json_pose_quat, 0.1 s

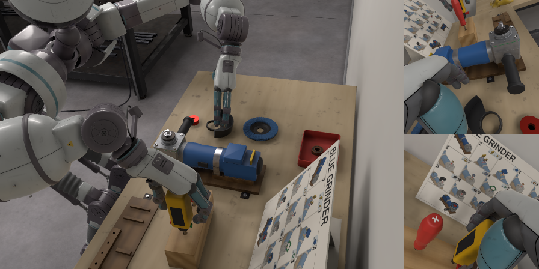R 675 -473 164, -1 0 -100, 99 -12 -1, 63, tips 21 16 153, 34 99 155, 10 100 155. L 650 -4 86, -18 -5 -98, -26 97 0, 119, tips 21 21 147, 30 -137 149, 6 -139 150. Base. Camera 908 -952 817, -25 72 -65, 96 25 -9
{"right": {"position": [0.675, -0.473, 0.164], "rotation": [0.002, -0.748, -0.664, 0.002], "gripper": 0.063, "thumb": [0.021, 0.016, 0.153], "index": [0.034, 0.099, 0.155], "middle": [0.010, 0.100, 0.155]}, "left": {"position": [0.650, -0.004, 0.086], "rotation": [0.092, 0.128, -0.987, 0.013], "gripper": 0.119, "thumb": [0.021, 0.021, 0.147], "index": [0.030, -0.137, 0.149], "middle": [0.006, -0.139, 0.150]}, "base": [0.000, 0.000, 0.000]}

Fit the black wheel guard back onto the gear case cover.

{"right": {"position": [0.675, -0.473, 0.174]}, "left": {"thumb": [0.021, 0.022, 0.147]}}
